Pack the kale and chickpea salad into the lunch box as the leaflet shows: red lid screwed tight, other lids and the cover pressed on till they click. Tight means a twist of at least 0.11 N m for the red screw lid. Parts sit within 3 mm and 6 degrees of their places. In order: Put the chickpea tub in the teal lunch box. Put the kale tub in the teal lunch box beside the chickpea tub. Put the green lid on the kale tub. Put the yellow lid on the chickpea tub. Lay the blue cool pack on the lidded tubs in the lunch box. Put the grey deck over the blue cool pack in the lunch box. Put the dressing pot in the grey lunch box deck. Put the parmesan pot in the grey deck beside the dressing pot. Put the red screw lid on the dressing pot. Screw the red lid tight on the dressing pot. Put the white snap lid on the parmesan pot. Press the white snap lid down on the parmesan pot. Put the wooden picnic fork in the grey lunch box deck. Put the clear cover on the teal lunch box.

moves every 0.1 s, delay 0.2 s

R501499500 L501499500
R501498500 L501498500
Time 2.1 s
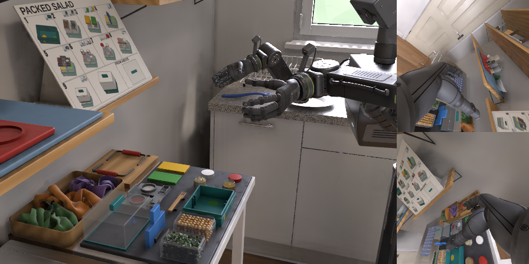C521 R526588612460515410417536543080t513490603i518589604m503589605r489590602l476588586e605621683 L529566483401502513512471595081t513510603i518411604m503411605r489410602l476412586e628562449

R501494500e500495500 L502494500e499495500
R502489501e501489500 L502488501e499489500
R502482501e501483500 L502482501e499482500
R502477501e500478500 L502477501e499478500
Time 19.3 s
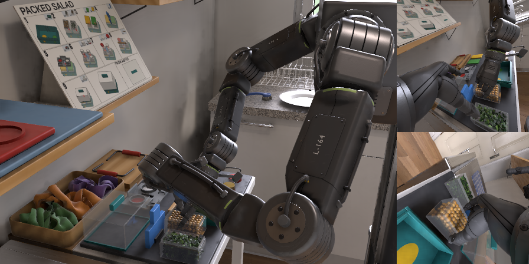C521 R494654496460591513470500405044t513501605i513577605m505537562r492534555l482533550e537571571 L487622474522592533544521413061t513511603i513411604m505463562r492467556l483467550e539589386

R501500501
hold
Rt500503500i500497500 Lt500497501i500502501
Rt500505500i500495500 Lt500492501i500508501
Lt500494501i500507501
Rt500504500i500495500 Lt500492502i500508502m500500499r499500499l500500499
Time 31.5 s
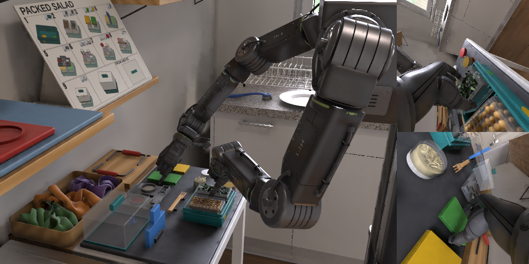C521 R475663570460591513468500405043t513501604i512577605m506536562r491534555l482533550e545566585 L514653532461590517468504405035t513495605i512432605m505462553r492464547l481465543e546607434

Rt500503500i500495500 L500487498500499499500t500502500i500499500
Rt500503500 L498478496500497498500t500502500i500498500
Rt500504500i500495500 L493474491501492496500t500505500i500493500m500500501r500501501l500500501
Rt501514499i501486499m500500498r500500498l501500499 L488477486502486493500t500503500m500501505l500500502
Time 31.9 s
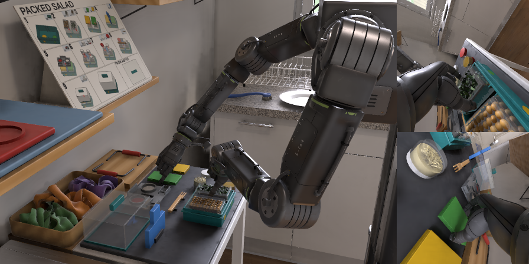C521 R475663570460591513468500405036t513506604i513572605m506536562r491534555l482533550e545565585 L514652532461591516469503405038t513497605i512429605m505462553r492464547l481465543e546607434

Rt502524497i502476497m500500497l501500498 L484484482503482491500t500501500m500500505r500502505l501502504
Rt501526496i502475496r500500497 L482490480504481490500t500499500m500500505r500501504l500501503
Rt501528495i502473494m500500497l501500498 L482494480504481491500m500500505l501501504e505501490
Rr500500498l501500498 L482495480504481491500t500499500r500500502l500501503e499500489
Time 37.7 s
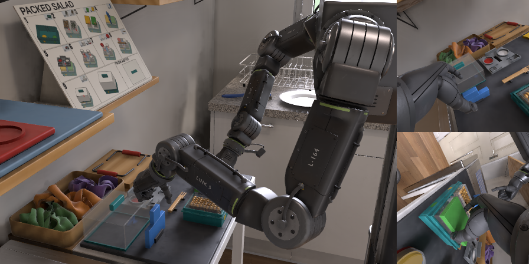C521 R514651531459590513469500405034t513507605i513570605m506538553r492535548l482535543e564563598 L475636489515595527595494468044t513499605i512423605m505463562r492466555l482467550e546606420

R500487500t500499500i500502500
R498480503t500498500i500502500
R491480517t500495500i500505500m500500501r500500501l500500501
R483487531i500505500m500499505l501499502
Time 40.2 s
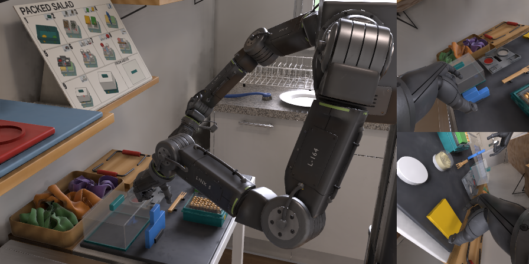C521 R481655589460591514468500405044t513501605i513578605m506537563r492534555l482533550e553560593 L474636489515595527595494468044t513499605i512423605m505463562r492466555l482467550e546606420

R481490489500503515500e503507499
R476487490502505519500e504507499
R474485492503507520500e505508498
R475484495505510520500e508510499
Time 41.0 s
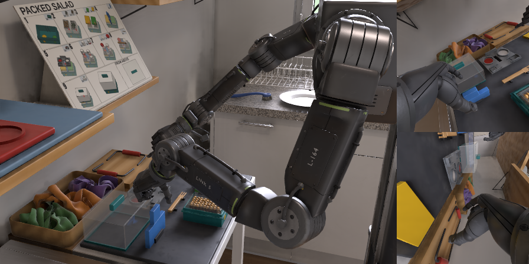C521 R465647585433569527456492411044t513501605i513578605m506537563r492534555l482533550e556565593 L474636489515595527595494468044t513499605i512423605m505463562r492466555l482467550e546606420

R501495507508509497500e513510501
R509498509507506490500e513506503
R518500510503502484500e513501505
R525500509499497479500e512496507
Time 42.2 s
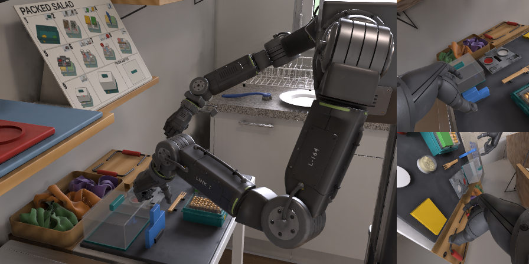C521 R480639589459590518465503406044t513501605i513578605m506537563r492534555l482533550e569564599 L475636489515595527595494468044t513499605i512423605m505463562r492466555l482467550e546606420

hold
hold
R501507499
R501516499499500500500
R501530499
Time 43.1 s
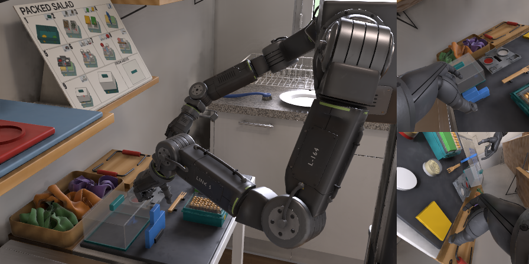C521 R481647589460591513468499405044t513501605i513578605m506537563r492534555l482533550e566569596 L475636489515595527595494468044t513499605i512423605m505463562r492466555l482467550e546606420

hold
R501501499
hold
R501499499
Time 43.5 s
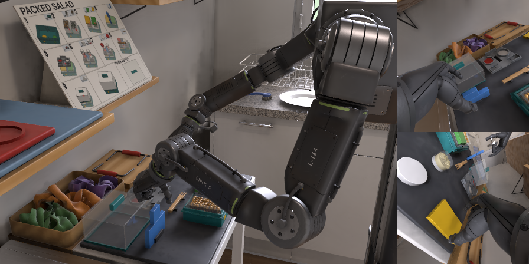C521 R481655589460591513468499405044t513501605i513578605m506537563r492534555l482533550e564574591 L474636489515595527595494468044t513499605i512423605m505463562r492466555l482467550e546606420

R501500499
R501507499
R501514499501500500500
R500518499
R500517499
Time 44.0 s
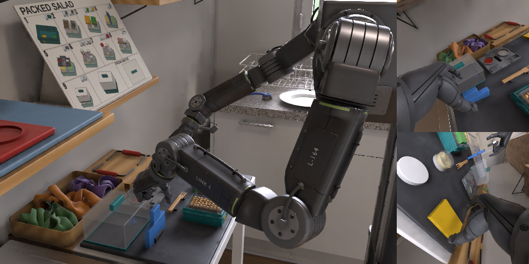C521 R481656589460591513468499405044t513501605i513578605m506537563r492534555l482533550e563575590 L474636489515595527595494468044t513499605i512423605m505463562r492466555l482467550e546606420

R501511498
hold
hold
hold
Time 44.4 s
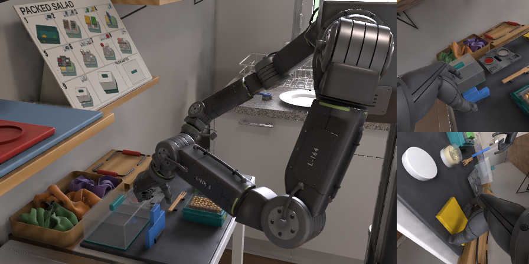C521 R481662589460591513468500405044t513501605i513578605m506537563r492534555l482533550e560579586 L474636489515595527595494468044t513499605i512423605m505463562r492466555l482467550e546606420

Rt500502500i500498500
Rt500504500i500496500
Rt500504500i500496500
Rt500504500i500496500
R501499499t500504500i500496500
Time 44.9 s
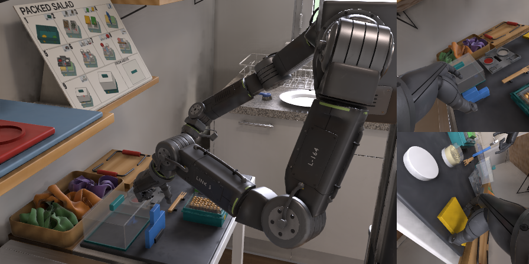C521 R481663589460591514468500405041t513503605i513576605m506537563r492534555l482533550e560579586 L475636489515595527595494468044t513499605i512423605m505463562r492466555l482467550e546606420

Ri500496500
R501497499
R501487499t501512499i501487499m500500498r500500499l500500499
R501475497t501522498i502477497m500500497r500500497l501500498e511483519
R505462487t501526497i502475496e519473529
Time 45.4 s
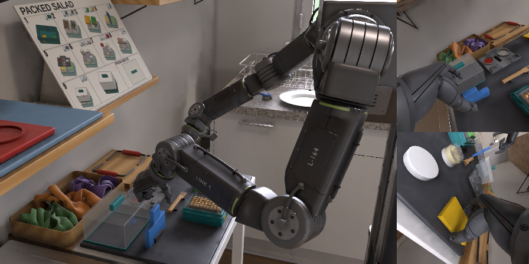C521 R481663589460591514468500405036t513506605i513572605m506537563r492534555l482533550e560579586 L474636489515595527595494468044t513499605i512423605m505463562r492466555l482467550e546606420

R509456475t501527495i502473494m500500497l501500498
R516463458r500500498l501500498
R520475445t502527495i503473495m500500497r500500498
R522487437r500500498l500500498
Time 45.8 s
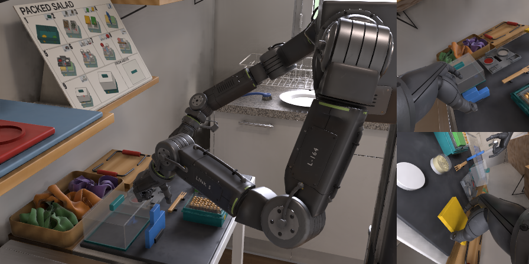C521 R482652585460591514468501405033t512507605i512570605m506537559r492534553l483533548e567570595 L474636489515595527595494468044t513499605i512423605m505463562r492466555l482467550e546606420

R522493435e497484507
R522495435499499500500m500500498r500500498l500500498e489485504
R524495434e492496500
R524495433
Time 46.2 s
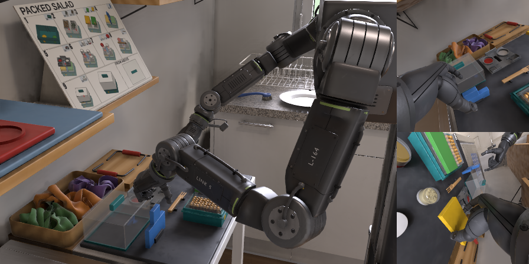C521 R489645566460591515467501406033t513508605i513570605m506537557r492534550l483533546e571563600 L475636489515595527595494468044t513499605i512423605m505463562r492466555l482467550e546606420

R524495433499499500500m500500498r499501498l500501499
R523495434
R522495436
R521496438
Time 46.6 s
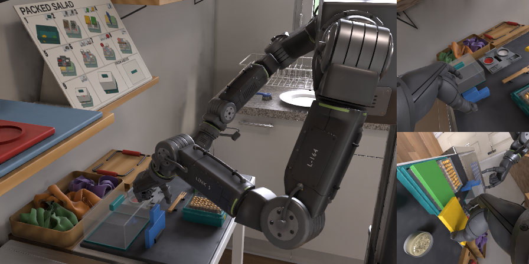C521 R498644542460591514469501405033t513508605i513570605m506537555r492534549l482533544e571566599 L474636489515595527595494468044t513499605i512423605m505463562r492466555l482467550e546606420

R520497442
R515504456
R510510472
R506510487
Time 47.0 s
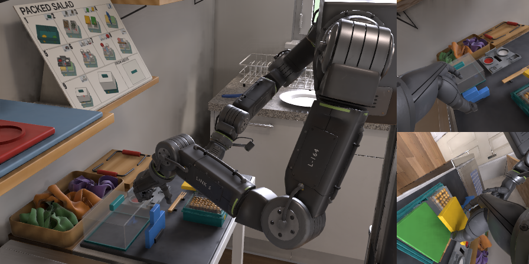C521 R505643520460591513469500405033t513508605i513570605m506537553r491535548l482534544e572578592 L474636489515595527595494468044t513499605i512423605m505463562r492466555l482467550e546606420

R503506495
hold
hold
hold
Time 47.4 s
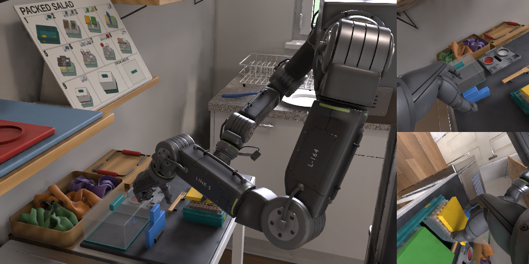C521 R508646513460591513469500405033t513508605i513570605m506537553r491535548l482534544e573584587 L474636489515595527595494468044t513499605i512423605m505463562r492466555l482467550e546606420

hold
Lt500501500i501498501m500500504
Lt500505500i503494500m499496519
Lt500508500i505491500m499477537
Lt500509499i505491499m500457537
Lt500506498i505494499m501456522
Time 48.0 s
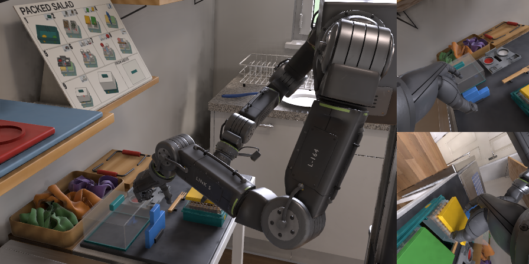C521 R508646513460591513469500405033t513508605i513570605m506537553r491535548l482534544e573584587 L474636489515595527595494468047t513501605i513420606m505463569r492466555l482467550e546606420

Lm501468506
Lm501485500
Lt500501500
Lt500494502i500502501m500503500
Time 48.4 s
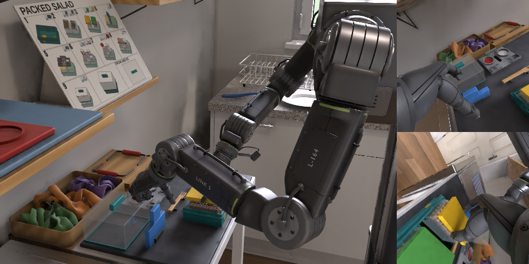C521 R508646513460591513469500405033t513508605i513570605m506537553r491535548l482534544e573584587 L474636489515595527595494468081t513509603i519411604m505417606r492466555l482467550e546606420

R502502500500500502500 L501500500t500486502i500508501m500510500
R502506500500500504500 L501501500t500484501i500512501m500512500
R502510500 L501502500i500512500m500512500
R501511499 L501503500t500491500i500511500m500512500
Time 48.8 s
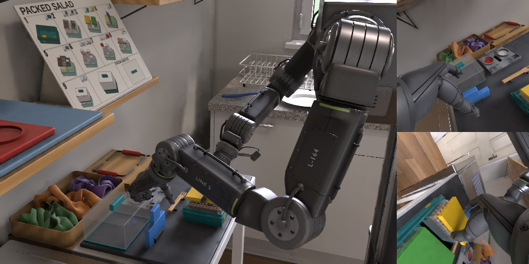C521 R508646513460591513469500405033t513508605i513570605m506537553r491535548l482534544e573584587 L474636489515595527595494468077t513504605i520414605m505416605r492466555l482467550e546606420

R501508499 L501503501t500489500i500511500m500512500
L501503501t500486500i500512500m500512500
R501501500 L501502500t500489500i500512500m500512500
L502502500t500496500i500507500m500505500
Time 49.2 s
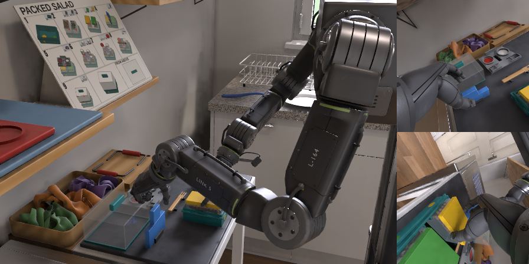C521 R508650513457589513469499405033t513508605i513570605m506537553r491535548l482534544e575586586 L475637489515595527595494468046t513490605i520430606m505431605r492466555l482467550e546606420

L502502500t500497500i500506500m500504500
L501502500t500495498i500503499m500503499
L501506500t500498500i500502500m500502500
L501512500t500496499i500502499m500502499
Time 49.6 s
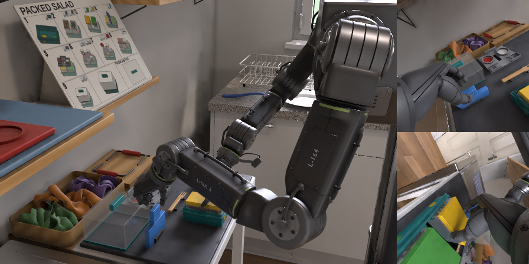C521 R508650513457589513469499405033t513508605i513570605m506537553r491535548l482534544e575586586 L475638490515595527595494468026t513480605i520441606m505441605r492466555l482467550e546606420

L501516499t500501500i500501500m500500501
L501515499t500501500
L501510499
hold
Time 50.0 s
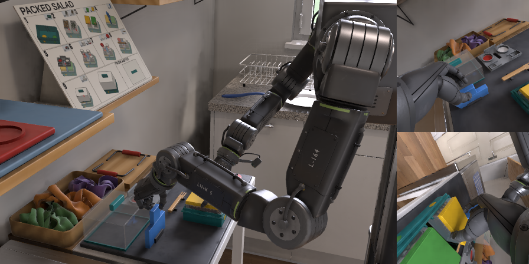C521 R508650513457589513469499405033t513508605i513570605m506537553r491535548l482534544e575586586 L475642490515595527595494468020t513476604i520444605m505444605r492466555l482467550e547606421

Lm500500499
hold
hold
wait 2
L501499500
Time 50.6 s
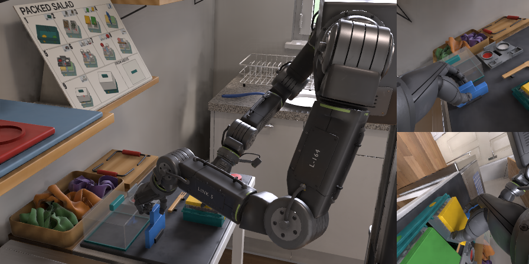C521 R508650513457589513469499405033t513508605i513570605m506537553r491535548l482534544e575586586 L475645490515595527595494468021t513478604i520444605m505443605r492466555l482467550e547607421

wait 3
R501502499
R501504499
R501506499
R501507500 L500500500
R500508500 L500500500
R500508500t505527495m500501499r500501499l500501499
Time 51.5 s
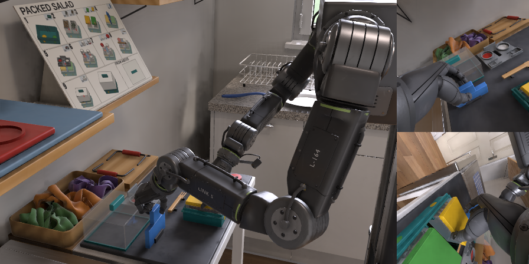C521 R508651513457589513469499405033t511508604i512570605m506537553r491535548l482534544e575586586 L475645490515595527595494468021t513478604i520444605m505443605r492466555l482467550e547607421

R500508500
R500506500
R500501500
R501496500
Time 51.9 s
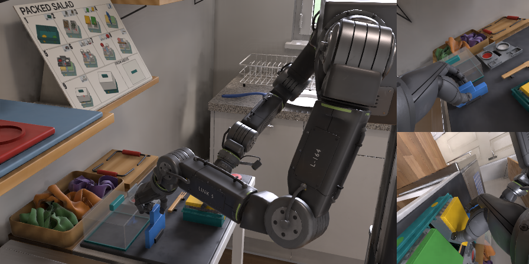C521 R508652513457589513469499405033t510508604i512570605m506538553r491535547l482535543e575587585 L475645490515595527595494468021t513478604i520444605m505443605r492466555l482467550e547606421

hold
hold
R501498499
hold
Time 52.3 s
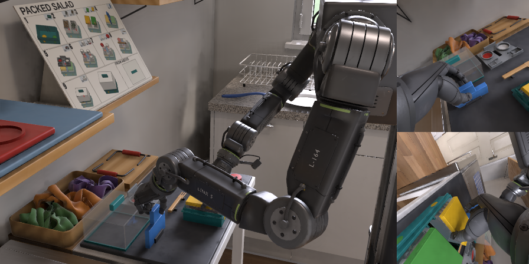C521 R508651513457589513469499405034t512508604i513570605m506538552r491535547l482535543e575586586 L474645490515595527595494468021t513478604i520444605m505443605r492466555l482467550e547607421

hold
Rt502521497i501480497r500501500 Lt500498500i500502500m500502500
R501498499t500507500i500493500r500501500 Lt500496500i500504500m500504500
R501497499t499500500i500501500r500499500 Lt500496500
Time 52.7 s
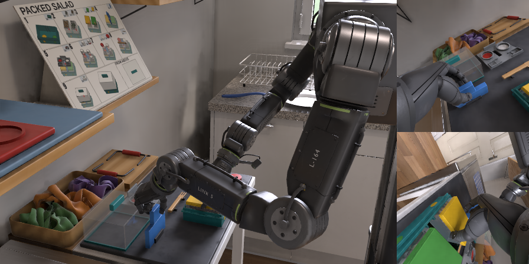C521 R508651513457589513469499405034t514507604i513570605m506538552r491535547l482535543e575586586 L475645490515595527595494468021t513478604i520444605m505443605r492466555l482467550e547607421

R501495500t499499500i500501500r500499500 Lt500496500i500504500m500504500
R500487500500501500500t500499500i500502500 Lt500496500i500504500m500504500
R498479502499503500500t500498500i500502500 Li500504500m500504500
R491478505497508498500t500494500i500505500m500500502r500500501l500500501 Li500505500m500505500
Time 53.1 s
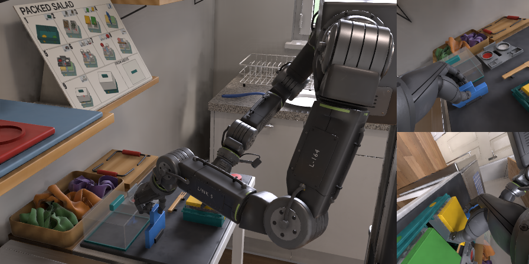C521 R508650513457589513469499405037t513505604i513572605m506538552r492535547l482535543e575586586 L475645490515595527595494468012t513473604i520449605m505448605r492466555l482467550e547607421

R483482509494514497500m500499505r500499503l501498502 Lt500497499i500501499m500501499
R477491512493518496500t500497500r500499506l500499504 Lt501489496i499503498m500503498r500500498l500500499
R475497513492520496500m500500505l500499503 Lt502482494i498506498m499505497l500500498
R476501513492520496500m500500505 Lt502483494i498508498m499507497r500500497
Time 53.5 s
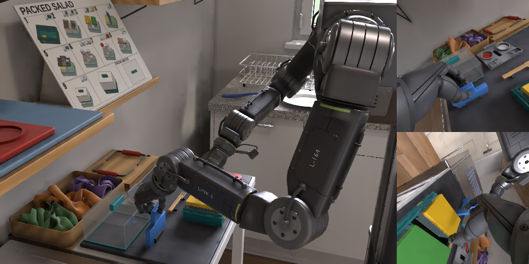C521 R504643516461591514458496409044t513500604i513577605m506537556r492534549l482534544e575584587 L475645490515595527595494468010t513473605i520451605m505450605r492466555l482467550e547607421

R476502514492520496500t499501500r500500502l500500503 Li499509497m499508496l501500498
R476503514492520497500m500500503r500500502 Lr500500498l501500498
R476503514493520497500 Lr500500498
R476503513493519497500r500500502 Lm500508497r500500498l500500498
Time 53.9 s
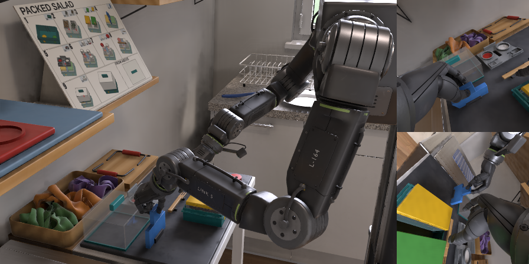C521 R495644520470594513437490423044t513501604i513577605m506537561r492534554l482533548e574587585 L475645490515595527595494468007t513470604i520451605m505450605r492466552l483467548e547607421

R476502513493519496500r500500501l501500501 L501497499
R476502513492520496500 L501488499r500500498l500500498
R476502514492520496500 L502476500500501500500
R476503514492520496500 L505463504500506500500
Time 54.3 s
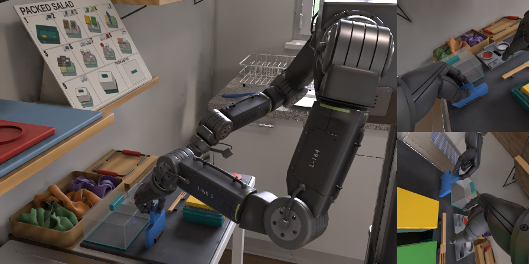C521 R486645525477597510420488441044t512501604i513577605m506537562r492534555l482533549e573590580 L475645490515595527595494468007t513470604i520451605m505450605r492466550l483467545e547607421

R476503514493520497500 L510457508500512500500r499499498l500499499
R476503514493520497500 L514463512500517500500
R476503514493520496500 L517474515500521500500
R476502514493520496500 L519485517500523500500e477489491
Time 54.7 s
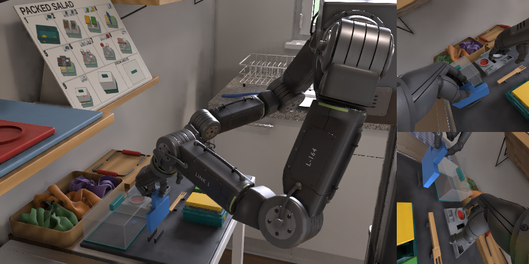C521 R477646530485599505407488464044t512501604i513577605m506537562r492534555l482533550e570593575 L477632492517595526591495460007t513470604i520451605m505450605r492466548l482467544e545606420

R475502514493520496500 L519490518500524500500e470484486
R475502514493519497500 L519493516500524500500r500499499l500499499e469482486
R475502514493519497500 L519494516501524499500e473485493
R476502514492520496500 L519495516501523499500e474485497
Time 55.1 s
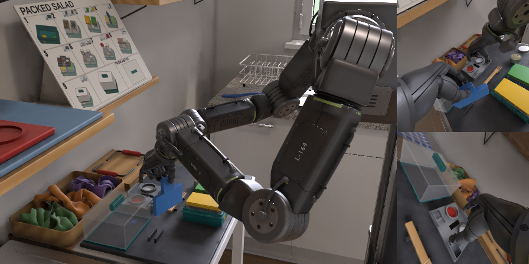C521 R468648535491600498401491489044t512501604i513577605m506537562r492534555l482533550e565595569 L483627498523595520577495437007t513470604i520451605m505450605r491465548l482466544e537602417

R476502514492520496500 L520495517500523499500e475486501
R478502514493519496500 L519494517500523500500e476486504
R479502513494518497500 L519494518500524500500e475484507
R483501510495515498500 L519494518501524499500e475483509
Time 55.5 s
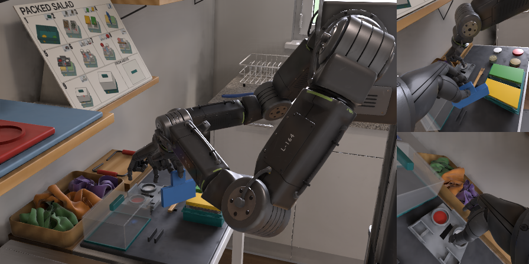C521 R459649540495599490401497514044t512501604i513577605m506537562r492534555l482533550e558595563 L490625504528595512556494417007t513470604i520451605m505450605r491465547l482465543e528597415

R488501507497511498500 L520495517500524499500e474482510
L520495517500523499500e478485514
L520494517500523500500e478484517
R501499500 L520494518501523500500e480484519
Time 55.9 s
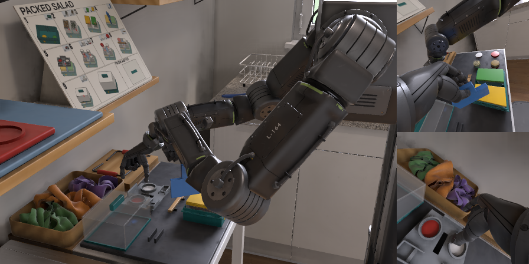C521 R453650543496599484405501531044t512501604i513577605m506537562r492534555l482533550e551593558 L496623510531595504530494405007t513470604i520451605m505450605r491465547l482465543e519591418

R501499500500500501500 L520494517500523500500e479482520
L520495517500523500500e481482523
L519496517500523500500e482481525
L519502517500523499500e486483527
